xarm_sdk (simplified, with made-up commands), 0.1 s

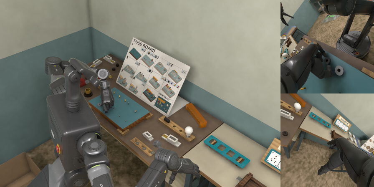R 360 -408 173, 0 0 -100, 100 1 0, 96, tips 15 -12 123, 21 106 124, 4 106 125, -13 107 122, -28 104 102. L 284 299 38, 0 0 -100, 26 97 0, 21, tips 17 -22 107, 17 -72 108, 6 -44 67, -10 -42 59, -22 -41 53. Base. Camera -190 -1042 1272, 37 69 -62, 89 -46 1
right.set_servo_cartesian([360.5, -407.7, 172.7, 179.9, 0.1, 90.4])
right.set_gripper_position(850)
right.move_thumb(15.0, -12.0, 123.1)
right.move_index(21.1, 105.7, 124.2)
right.move_middle(4.0, 106.3, 125.3)
right.move_ring(-12.5, 106.8, 121.6)
right.move_little(-28.2, 104.4, 102.2)
left.set_servo_cartesian([283.8, 299.4, 37.9, -179.9, 0.3, 165.1])
left.set_gripper_position(188)
left.move_thumb(16.9, -21.7, 106.8)
left.move_index(16.7, -71.5, 107.5)
left.move_middle(6.3, -44.3, 66.8)
left.move_ring(-9.7, -41.5, 58.7)
left.move_little(-22.1, -40.9, 53.1)
base.move(0.0, 0.0, 0.0)

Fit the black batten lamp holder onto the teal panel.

right.move_thumb(14.9, -11.9, 123.1)
right.move_index(21.1, 105.6, 124.3)
right.move_middle(3.9, 106.2, 125.3)
right.move_ring(-12.6, 106.7, 121.6)
right.move_little(-28.2, 104.3, 102.2)
left.set_servo_cartesian([283.7, 300.2, 42.5, -179.9, 0.3, 165.1])
left.set_gripper_position(197)
left.move_thumb(16.4, -21.6, 106.0)
left.move_index(16.2, -72.3, 107.6)
left.move_middle(6.3, -44.3, 72.8)
left.move_ring(-9.8, -40.8, 62.0)
left.move_little(-22.1, -39.9, 56.1)
base.move(0.1, 0.0, 0.0)
